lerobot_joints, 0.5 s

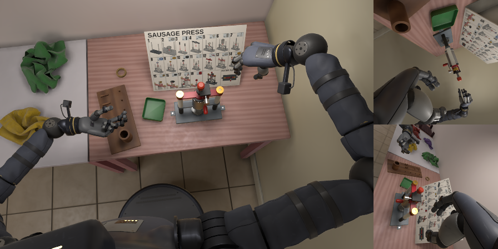R joints -45 107 40 91 132 -58 -60, 514 -400 1135, 5 -2 -100, 50 87 1, 39, tips 15 19 124, 24 73 125, 7 74 125, -10 40 66, -21 40 59. L joints 28 42 -53 91 141 -51 96, 474 36 1020, 19 -83 53, 22 56 80, 45, tips 15 -17 125, 24 -77 125, 6 -77 125, -10 -40 66, -22 -39 59. Torso joints 797. Base. Camera 169 -174 1869, 27 -3 -96, -11 -99 0
{"right_j1.pos": -45.3, "right_j2.pos": 107.1, "right_j3.pos": 39.8, "right_j4.pos": 90.7, "right_j5.pos": 132.0, "right_j6.pos": -58.2, "right_j7.pos": -60.1, "right_grip.pos": 41, "right_thumb_x.pos": 15.0, "right_thumb_y.pos": 19.3, "right_thumb_z.pos": 124.1, "right_index_x.pos": 23.9, "right_index_y.pos": 73.5, "right_index_z.pos": 125.4, "right_middle_x.pos": 6.6, "right_middle_y.pos": 73.8, "right_middle_z.pos": 124.9, "right_ring_x.pos": -10.3, "right_ring_y.pos": 40.5, "right_ring_z.pos": 66.0, "right_little_x.pos": -21.3, "right_little_y.pos": 39.5, "right_little_z.pos": 59.3, "left_j1.pos": 27.8, "left_j2.pos": 41.5, "left_j3.pos": -53.2, "left_j4.pos": 91.0, "left_j5.pos": 141.5, "left_j6.pos": -50.8, "left_j7.pos": 96.4, "left_grip.pos": 47, "left_thumb_x.pos": 14.5, "left_thumb_y.pos": -16.7, "left_thumb_z.pos": 124.6, "left_index_x.pos": 23.8, "left_index_y.pos": -76.9, "left_index_z.pos": 125.2, "left_middle_x.pos": 6.2, "left_middle_y.pos": -76.6, "left_middle_z.pos": 125.3, "left_ring_x.pos": -9.8, "left_ring_y.pos": -40.3, "left_ring_z.pos": 65.9, "left_little_x.pos": -21.6, "left_little_y.pos": -39.4, "left_little_z.pos": 59.2, "t1.pos": 796.6, "forward.pos": 0.0, "left.pos": 0.0, "turn_left.pos": 0.0}

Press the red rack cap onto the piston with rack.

{"right_j1.pos": -40.6, "right_j2.pos": 102.3, "right_j3.pos": 39.8, "right_j4.pos": 84.7, "right_j5.pos": 130.9, "right_j6.pos": -68.5, "right_j7.pos": -65.0, "right_grip.pos": 41, "right_thumb_x.pos": 14.9, "right_thumb_y.pos": 19.4, "right_thumb_z.pos": 124.1, "right_index_x.pos": 23.9, "right_index_y.pos": 73.4, "right_index_z.pos": 125.4, "right_middle_x.pos": 6.6, "right_middle_y.pos": 73.6, "right_middle_z.pos": 124.8, "right_ring_x.pos": -10.3, "right_ring_y.pos": 40.4, "right_ring_z.pos": 66.1, "right_little_x.pos": -21.6, "right_little_y.pos": 39.5, "right_little_z.pos": 58.6, "left_j1.pos": 27.8, "left_j2.pos": 41.6, "left_j3.pos": -53.2, "left_j4.pos": 91.0, "left_j5.pos": 141.5, "left_j6.pos": -50.8, "left_j7.pos": 96.4, "left_grip.pos": 47, "left_thumb_x.pos": 14.7, "left_thumb_y.pos": -15.9, "left_thumb_z.pos": 124.5, "left_index_x.pos": 23.8, "left_index_y.pos": -77.1, "left_index_z.pos": 125.2, "left_middle_x.pos": 6.2, "left_middle_y.pos": -76.6, "left_middle_z.pos": 125.2, "left_ring_x.pos": -9.9, "left_ring_y.pos": -40.4, "left_ring_z.pos": 65.2, "left_little_x.pos": -21.4, "left_little_y.pos": -39.4, "left_little_z.pos": 59.2, "t1.pos": 796.6, "forward.pos": 0.0, "left.pos": 0.0, "turn_left.pos": 0.0}
